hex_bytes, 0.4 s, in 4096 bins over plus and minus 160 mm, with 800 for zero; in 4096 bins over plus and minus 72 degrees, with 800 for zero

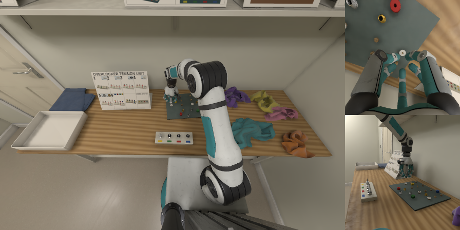R -7 696 623, 0 100 0, -93 0 38, 31, tips 0 -23 147, 23 -7 147, 14 19 146, -14 19 146, -23 -7 147. Camera 782, 0 83 56, 100 0 0

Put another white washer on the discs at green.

7F980B968800800800CD2800800800800800800800800800800800800800800800
